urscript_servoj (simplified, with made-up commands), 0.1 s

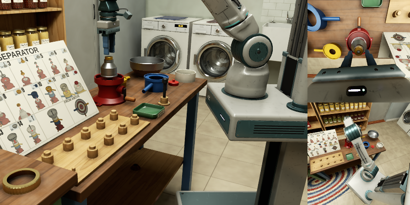R joints -4 37 -39 89 24 64 161, 551 -212 214, -1 -1 -100, 38 93 -1, 40. Torso joints 437. Base. Camera 452 1053 451, -7 -94 -34, -100 6 3
servoj([-0.0708, 0.6454, -0.6888, 1.5541, 0.4200, 1.1149, 2.8151])
rq_move(163)
set_torso([0.437])
set_base([0.000, 0.000, 0.0000])

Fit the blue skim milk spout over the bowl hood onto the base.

servoj([-0.0292, 0.6044, -0.6427, 1.5526, 0.3686, 1.1332, 2.5895])
set_base([0.000, 0.000, -0.0001])
